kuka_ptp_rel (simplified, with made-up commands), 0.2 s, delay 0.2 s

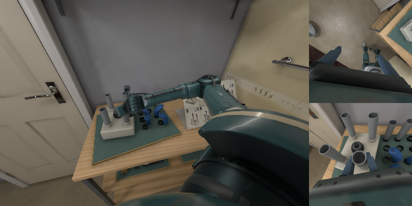R joints 83 56 -94 121 31 -70 -98, 538 -220 186, 77 -5 -64, -7 -100 0, 34. L joints -23 143 40 74 136 -105 20, 433 324 496, 0 0 -100, 0 -100 0, 110. Torso joints 467. Base. Head -41 36. Camera 93 -57 549, 61 -53 -58, -66 -75 0

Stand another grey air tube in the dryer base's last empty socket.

R: PTP_REL {A1 1.26, A2 0.14, A3 -1.17, A4 0.50, A5 -0.11, A6 0.07, A7 0.77}
R: GRIP(51.4)
L: PTP_REL {A1 0.27, A2 -0.25, A3 -0.05, A4 0.43, A5 -0.05, A6 0.08, A7 0.14}
